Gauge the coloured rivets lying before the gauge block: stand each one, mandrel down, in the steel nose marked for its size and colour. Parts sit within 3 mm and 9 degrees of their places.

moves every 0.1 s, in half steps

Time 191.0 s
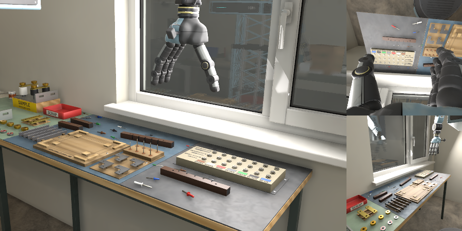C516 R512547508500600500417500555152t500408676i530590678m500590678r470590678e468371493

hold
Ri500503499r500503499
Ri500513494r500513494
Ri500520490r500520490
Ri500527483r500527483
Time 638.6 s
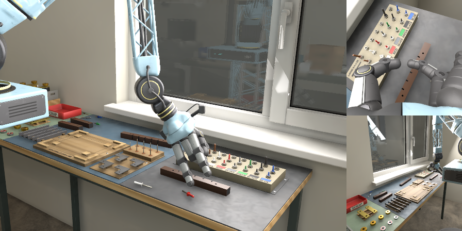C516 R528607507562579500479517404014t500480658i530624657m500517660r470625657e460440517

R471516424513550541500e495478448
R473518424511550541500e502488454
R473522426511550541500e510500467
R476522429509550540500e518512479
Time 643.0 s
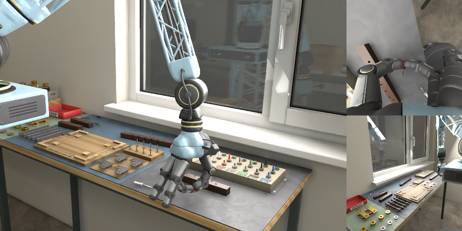C516 R518620481506599487417498445000t500486657i530605671m500508660r470610669e469448509

R521456532498480477500
R536450549495470471500t500502499m500497499
R554452573492462464500t500503499i500499501r500504497
R567454589489456459500i500496502m500496498r500502498
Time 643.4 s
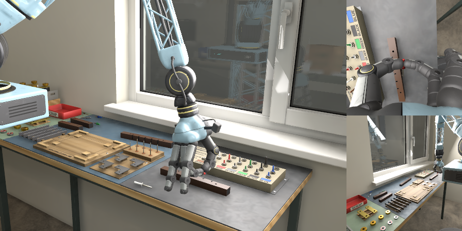C516 R527610492530595488432512428000t500487657i530606671m500508660r470610669e461440512

R574456599483454458500t500504498i500493504m500495497r500501500
R579462604479454458500i500493504m500494497r500499500e472512599
R581468606475458459500i500494503e480526600
R581474602473460459500i500495502r500497502e487538597
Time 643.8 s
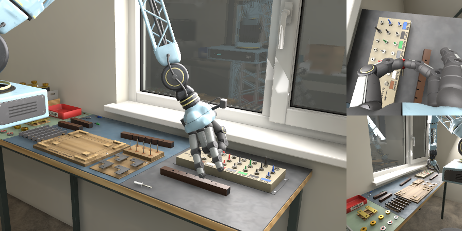C516 R544602513558581489461515409000t500487658i530598675m500508660r470608670e455441529

R583480604469464458500t500505497m500493496r500493504e494552601
R583488606465466457500i500498501e500568602
R578498597463470459500e498584611
R566510583462476461500r500496502e493600621
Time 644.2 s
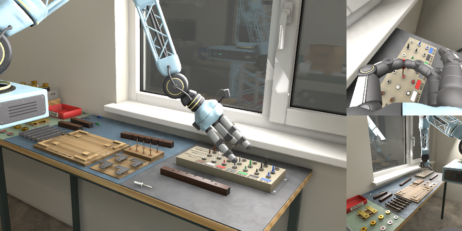C516 R560600533580559488486499401000t500487658i530595676m500508660r470601674e454453549

R550518564467482468500e489600610
R529524540474488477500
R515522517482494487500r500497501
R506512503491498492500
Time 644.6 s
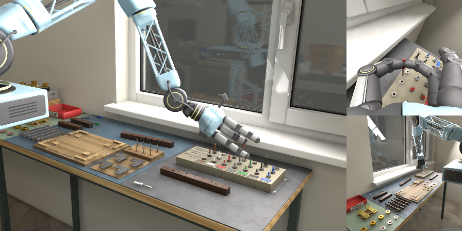C516 R566603540588546486492484402000t500487658i530595676m500508660r470597675e452469565

hold
Rr500498501
hold
R498502502
R486508501
